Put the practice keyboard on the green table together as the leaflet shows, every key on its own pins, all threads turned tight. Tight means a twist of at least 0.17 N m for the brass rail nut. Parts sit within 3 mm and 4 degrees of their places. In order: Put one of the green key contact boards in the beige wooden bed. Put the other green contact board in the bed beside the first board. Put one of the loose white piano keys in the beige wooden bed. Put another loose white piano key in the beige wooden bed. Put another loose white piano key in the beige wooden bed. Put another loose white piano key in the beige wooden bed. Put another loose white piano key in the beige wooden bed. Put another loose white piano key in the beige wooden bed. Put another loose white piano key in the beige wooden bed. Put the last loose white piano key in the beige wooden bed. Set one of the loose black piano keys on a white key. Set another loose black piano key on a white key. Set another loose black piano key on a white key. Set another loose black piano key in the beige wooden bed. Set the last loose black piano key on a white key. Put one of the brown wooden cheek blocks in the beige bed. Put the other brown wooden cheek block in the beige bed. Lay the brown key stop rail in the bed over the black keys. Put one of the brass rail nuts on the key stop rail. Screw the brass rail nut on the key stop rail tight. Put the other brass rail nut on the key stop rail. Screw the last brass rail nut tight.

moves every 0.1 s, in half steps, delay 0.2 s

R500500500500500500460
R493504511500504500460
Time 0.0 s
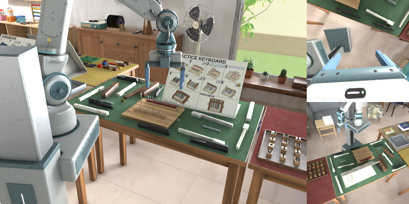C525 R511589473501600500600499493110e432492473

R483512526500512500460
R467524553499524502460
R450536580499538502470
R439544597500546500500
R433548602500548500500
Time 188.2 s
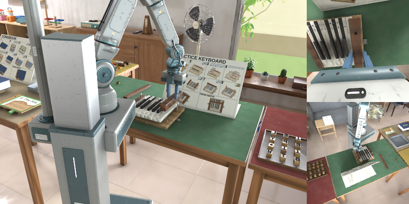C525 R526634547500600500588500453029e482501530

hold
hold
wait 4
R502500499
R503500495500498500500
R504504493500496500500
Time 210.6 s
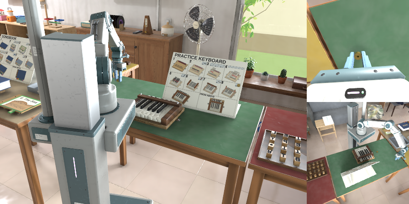C525 R442653665500600500584500446023e434548590

R536404429498436501500
R548432407498416499500
R554456392498404499500
R556478385499398502500
R558492383499396502500
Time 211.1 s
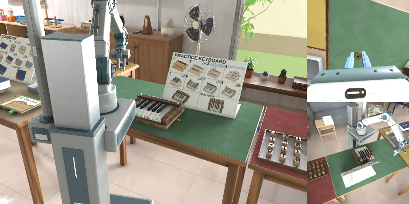C525 R454631643500600500599500512023e444522574

R558500383498396499500
R556500385498396499500
R556500385498396499500
R558500385499396502500
R554500390499400502500
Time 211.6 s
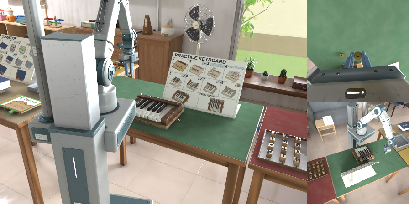C525 R469631613500600500549500587023e459507556

R550502398500406500500
R546506405500414500500
R541510416498424499500
R529520439498446499500
R515526467500468500500
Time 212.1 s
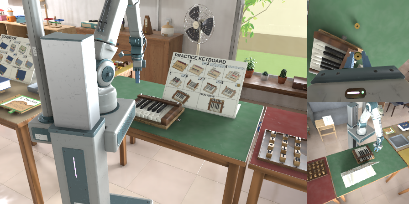C525 R482632589500600500474500597023e471501540

R506524487499486502500
R503514497
R502506501500500500500
hold
hold
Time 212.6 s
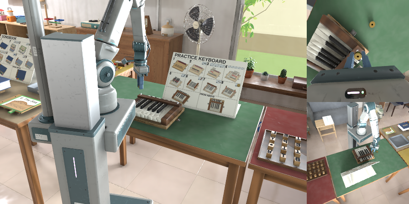C525 R483636586500600500465500594023e474503541

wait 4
R502500499
R505502497
R505506497
R504510499
R502512501
R500512500
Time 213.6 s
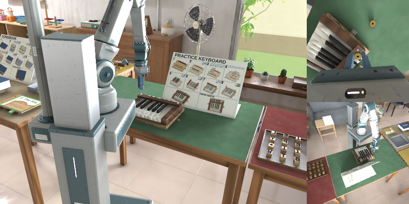C525 R484638586500600500465500594023e475503541

R501512498
R501512498
R500510500
R500510500
R500512500
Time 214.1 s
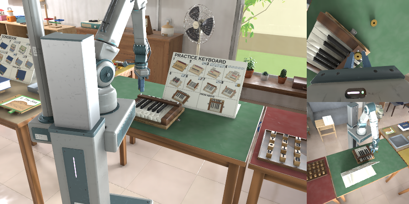C525 R484641586500600500465500594023e476505544

R500512500
R500512500
R500512500
R500500500
hold
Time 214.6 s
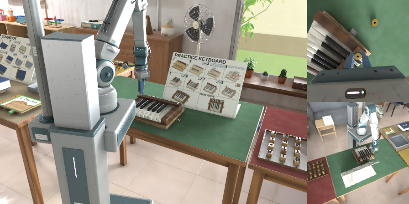C525 R484643586500600500465500594023e477507546

hold
hold
hold
hold
hold
hold
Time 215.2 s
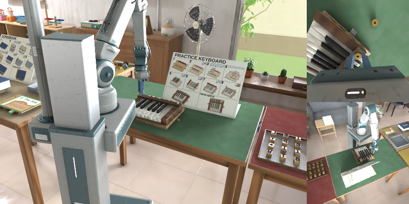C525 R484643586500600500465500594023e477506546

hold
hold
R500502500
R498502499
hold
R501500498
hold
R502500499
R504500501
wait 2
R501500502
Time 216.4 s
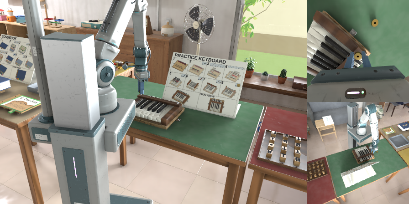C525 R484644586499600500465500594023e477507546

R502500501
R502502501
R501506498
R501510498
R502510501
R502508501
R500500500
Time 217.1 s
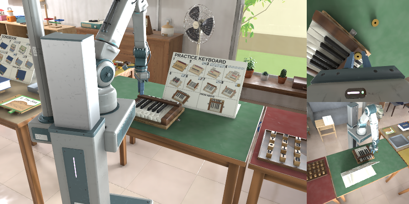C525 R484645586500600500465500594023e478507547

R502500501
hold
hold
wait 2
R502500499501548498500
R502500499501594498500
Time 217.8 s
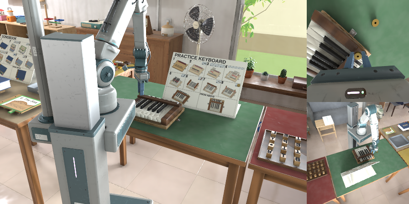C525 R484645586500600500465500594023e478507547

R502500499498616499500
R502500499498618499500
R502500499498620499500
R502500499498620499500
R501500496498620499500
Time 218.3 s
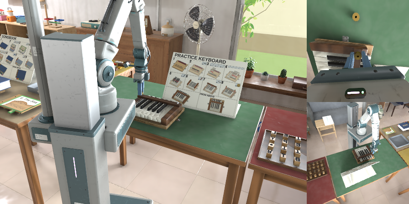C525 R484645586500600500547500589023e470507551

R501500496498620499500
R501500496498620499500
R501500496498620499500e456504523
R499500496498618499500
R499500496498618499500
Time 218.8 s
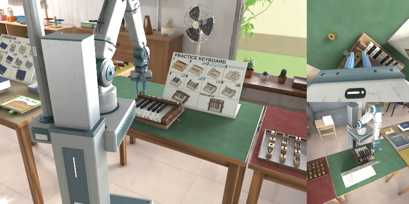C525 R484645586500600501600500502023e461507555

R499500498498620499500
R499500498498620499500
R497500497498618499500
R497500497500618500500
R496500499500618500500
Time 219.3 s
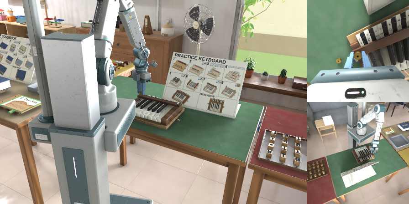C525 R485645586500600500551500414023e451509560

R496500499500620500500
R496500499500618500500
R496500501500618500500
R496500501500618500500e450524524
R498500501500620500500
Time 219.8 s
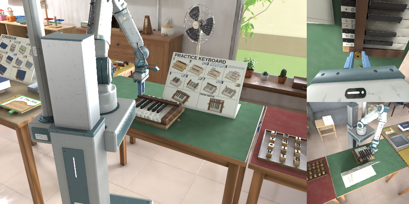C525 R485645585501600500450500413023e441513565

R498500501500620500500
R498500501500618500500
R499500504500618500500
R499500504500610500500
R499500504500570500500
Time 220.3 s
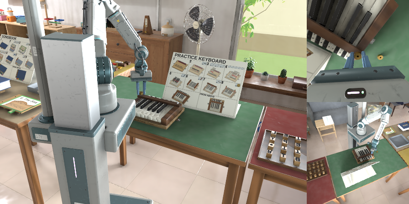C525 R484646585500600500401500512023e430519571

R499500504500528500500
hold
hold
R500500500500500500500
hold
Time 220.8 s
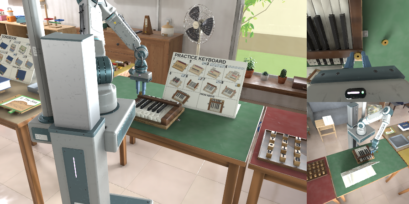C525 R484646585500600499410500543023e427522572

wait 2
R499500502500452500510
R499500502502404501508
R499500502502382501500
R502500501500382500500
R500500500500382500500
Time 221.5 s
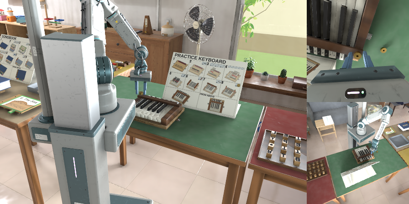C525 R484646585500600500402500480031e432518569

R500500500500382500500
R500498500499382502500
R500498500499382502500e538484481
R500500500500384500500
R501500498500384500500
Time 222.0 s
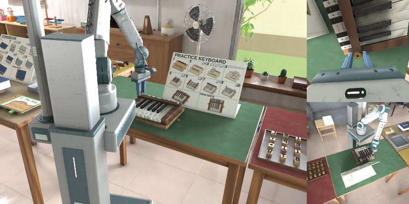C525 R484645586500600500460500408031e443512564

R500500500499382502500
R500500500499382502500
R500500500500384500500
R500500500502384501500
R500500500499384502500
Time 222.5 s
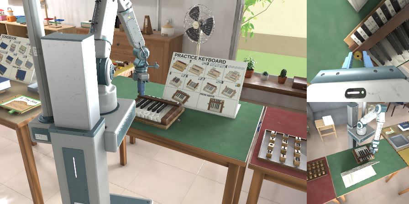C525 R484646586500600500560500420031e454509559

R501500498499384502500
R500498500500382500500
R501500498500382500500
R500500500500384500500
R500500500499384502500
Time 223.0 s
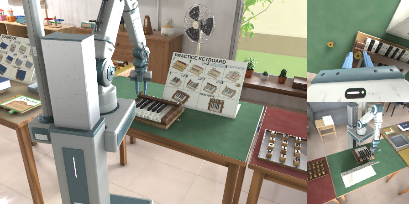C525 R484645586500600500599500513031e463507555

R500500500499384502500e528498487
R500500500500384500500
R500500500500384500500
R501500498499382502500
R501500498499382502500
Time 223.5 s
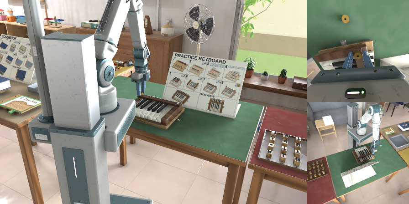C525 R484645586500600500538500593031e471507551

R500500500501392502500
R500500500502430501500
hold
hold
hold
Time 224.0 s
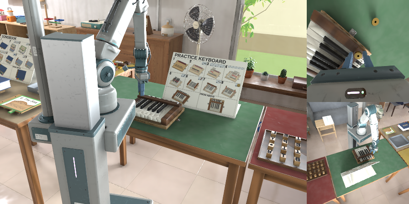C525 R484646586500600500465500594031e478508547

R500500500500548500469
R500500500500594500500
R501500498498616499500
R501500498498618499500
R500500500498618499500
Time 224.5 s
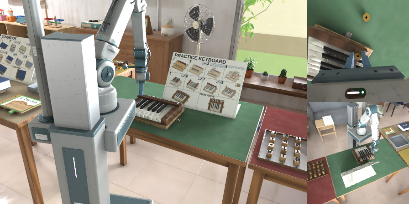C525 R484646586500600500517500598022e474507550

R498500499500618500500
R498500499501618498500e459500520
R498500499498616499500
R498500499498616499500
R500500500500616500500
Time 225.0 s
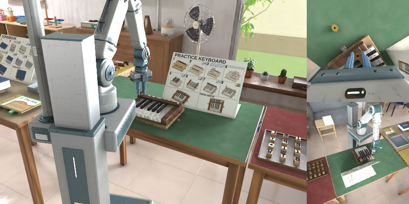C525 R484646586500600500595500533021e465507554

R500500500500618500500
R500500500500618500500
R500500500498616499500
R500500500498616499500e454510523
R500500500500618500500
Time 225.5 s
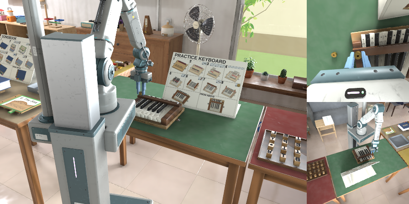C525 R484646586500600500575500434021e456508558

R500500500501618498500
R500500500499616498500
R500500500498616499500
R500500500500616500500
R500500500500616500500
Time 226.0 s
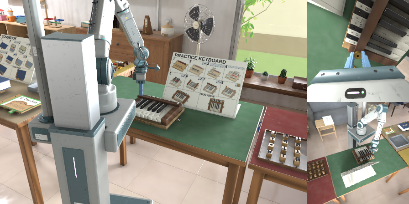C525 R484646586500600500479500402021e446511563

R500500500498618499500
R500500500498618499500e448526525
R500500500498618499500
R500500500498616499500
R500500500498616499500
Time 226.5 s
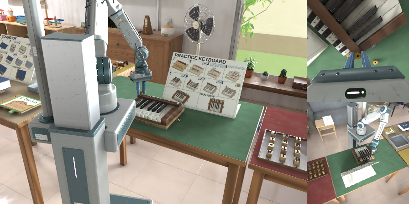C525 R484646586500600500404500470021e434517569

R500500500500610500500
R500500500501572498500
hold
R500500500500504500500
hold
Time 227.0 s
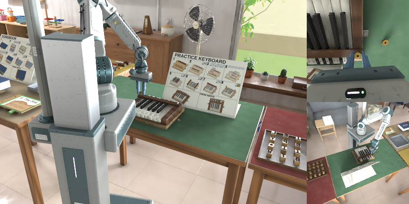C525 R484646586500600500409500542021e427522572

hold
R498500499500452500510
R498500499500406500500
R502500499500384500500e533476484
R502500501500382500500
R500500500500382500500
